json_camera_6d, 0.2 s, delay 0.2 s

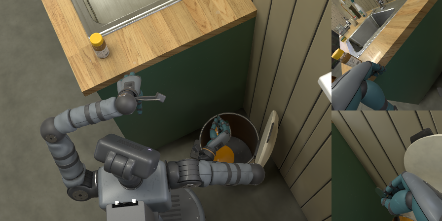R 219 41 2026, -5 -79 61, 94 -24 -23, 0, tips 15 40 124, 21 52 125, 3 49 124, -12 46 119, -28 49 109. L -92 -51 1636, 10 34 93, 9 93 -35, 96, tips 15 12 123, 21 -106 124, 4 -106 125, -13 -107 122, -28 -104 102. Camera 2508, -10 -34 -93
{"right": {"position": [0.219, 0.041, 2.026], "rotation": [-0.328, -0.565, -0.757, 0.943, -0.243, -0.227], "gripper": 0.000, "thumb": [0.015, 0.040, 0.124], "index": [0.021, 0.052, 0.125], "middle": [0.003, 0.049, 0.124], "ring": [-0.012, 0.046, 0.119], "little": [-0.028, 0.049, 0.109]}, "left": {"position": [-0.092, -0.051, 1.636], "rotation": [0.991, -0.115, -0.060, 0.087, 0.932, -0.351], "gripper": 0.096, "thumb": [0.015, 0.012, 0.123], "index": [0.021, -0.106, 0.124], "middle": [0.004, -0.106, 0.125], "ring": [-0.013, -0.107, 0.122], "little": [-0.028, -0.104, 0.102]}}

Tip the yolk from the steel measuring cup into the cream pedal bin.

{"right": {"position": [0.249, 0.032, 2.021], "rotation": [-0.066, -0.634, -0.771, 0.995, 0.010, -0.094], "gripper": 0.000, "thumb": [0.013, 0.074, 0.105], "index": [0.019, 0.028, 0.113], "middle": [0.005, 0.037, 0.117], "ring": [-0.011, 0.042, 0.118], "little": [-0.028, 0.049, 0.109]}, "left": {"position": [-0.092, -0.051, 1.636], "rotation": [0.991, -0.116, -0.061, 0.087, 0.932, -0.350], "gripper": 0.096, "thumb": [0.015, 0.012, 0.123], "index": [0.021, -0.106, 0.124], "middle": [0.004, -0.106, 0.125], "ring": [-0.013, -0.107, 0.122], "little": [-0.028, -0.104, 0.102]}}
